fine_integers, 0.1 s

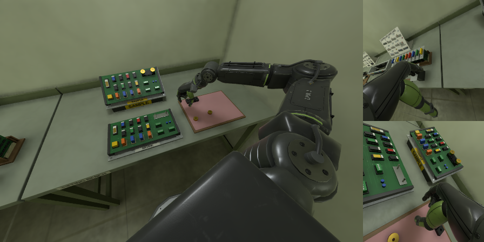R 471 -358 79, -2 1 -100, 93 36 -1, 27, tips 15 18 124, 15 76 125, 6 43 74, -10 40 65, -22 39 59. L 437 379 263, -1 0 -100, -98 -20 1, 96, tips 15 12 123, 21 -106 124, 4 -106 125, -13 -107 122, -28 -104 102. Base. Head -36 51. Camera 83 -46 527, 51 -38 -77, -59 -80 0
47109,-35786,7878,-17658,-25734,-14,2722,1482,1750,12410,1476,7634,12516,590,4311,7373,-998,4020,6505,-2154,3919,5919,43726,37893,26273,24270,-19836,-33,9600,1504,1197,12309,2110,-10564,12424,399,-10618,12530,-1254,-10691,12154,-2814,-10436,10222,0,0,0,-6369,8841

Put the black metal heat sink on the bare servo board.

49474,-40177,7668,-21516,-22726,91,2733,1489,1737,12411,1467,7631,12515,596,4319,7420,-999,4022,6617,-2107,3908,5926,43739,37880,26285,24273,-19839,-28,9600,1501,1196,12309,2112,-10564,12424,399,-10618,12530,-1257,-10692,12154,-2816,-10436,10223,14,0,-1,-6362,8840
